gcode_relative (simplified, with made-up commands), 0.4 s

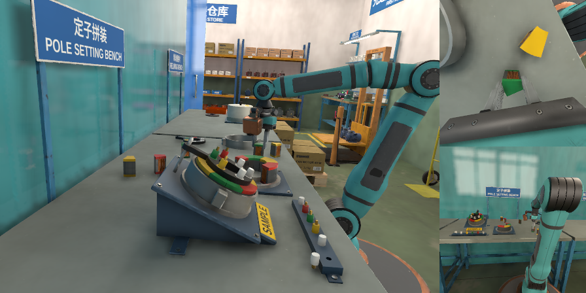R 408 35 54, 0 1 -100, -99 15 0, 37. Base. Camera 139 1194 321, 35 -91 -23, -93 -37 6

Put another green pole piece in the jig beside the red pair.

G91 G1 X-7.8 Y29.8 Z30.9 A-0.1 B0.1 C8.4 S25.5
